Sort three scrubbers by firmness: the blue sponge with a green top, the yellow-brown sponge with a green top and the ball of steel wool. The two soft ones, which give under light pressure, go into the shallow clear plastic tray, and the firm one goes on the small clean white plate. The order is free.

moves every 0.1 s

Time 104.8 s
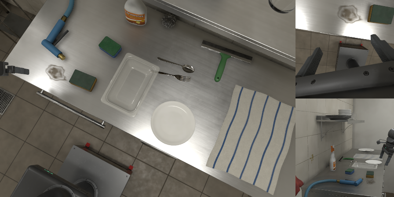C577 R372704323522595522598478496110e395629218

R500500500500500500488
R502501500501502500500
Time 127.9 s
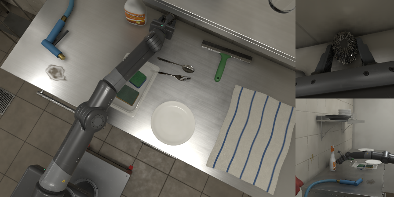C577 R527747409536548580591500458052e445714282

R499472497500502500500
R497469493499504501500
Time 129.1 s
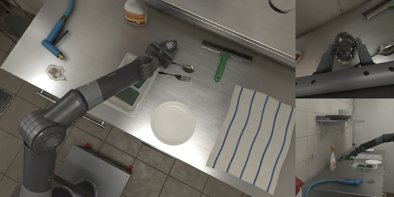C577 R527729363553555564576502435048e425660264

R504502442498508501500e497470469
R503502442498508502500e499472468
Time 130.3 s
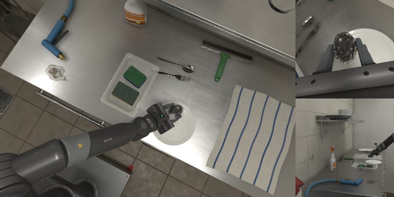C577 R530731289567564538549501413048e416636233

R501517472499506501500
R501523485499505501500
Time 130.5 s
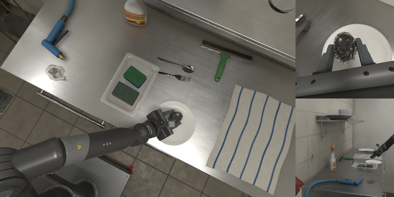C577 R530735283568565535545501411048e413637236

R501528493499504501500
R500528498499503500500
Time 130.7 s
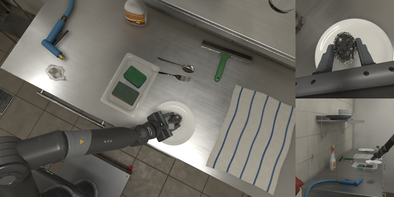C577 R530742282568566533543501410048e413641243

R500523500
R500516500500500500540
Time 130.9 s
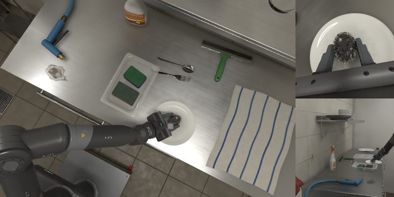C577 R530746282569565532542500409048e411645251

R501509499
R500503500
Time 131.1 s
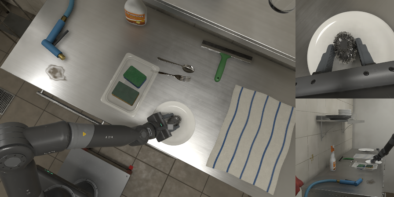C577 R530748282568565532543500410048e412647253

hold
hold
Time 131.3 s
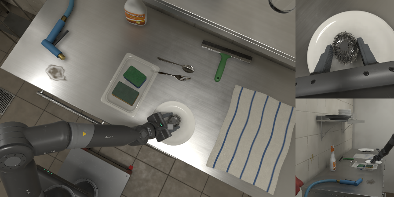C577 R530748282568565532543500410055e411647253

hold
hold
